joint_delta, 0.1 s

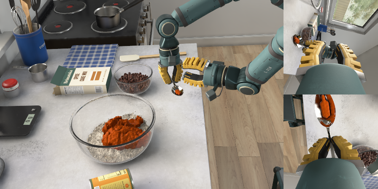R joints -10 52 -6 66 -6 67 83, 670 -97 96, -5 16 -99, 96 29 0, 4. L joints -5 36 11 125 -5 -64 70, 617 8 194, 93 -36 0, 2 6 100, 28. Torso joints 97. Camera 635 1008 813, 11 -81 -57, -99 -7 -8

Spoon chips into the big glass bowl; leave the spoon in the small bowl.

R513513528458473552370496 L500500500501500500500499
